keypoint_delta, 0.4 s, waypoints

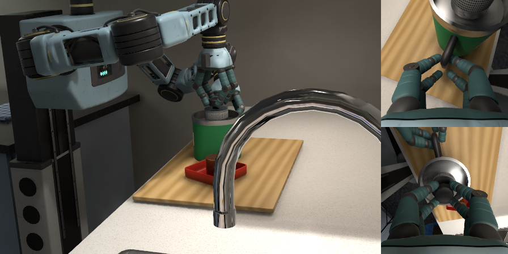R 51 305 1351, 0 100 0, 85 0 -53, 18, tips 19 -18 131, 19 16 132, -19 16 132, -19 -18 132. L 87 397 1455, 2 76 -64, -100 0 -3, 8, tips 18 12 131, 19 -12 131, -19 -12 131, -19 12 131. Camera 473, -1 27 96, 100 4 0

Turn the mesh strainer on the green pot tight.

R499504501523499496478499501t500526488i500468481m500466480r500536480 L500500500495500499504500499t500500500i500500500m500499500r500499500
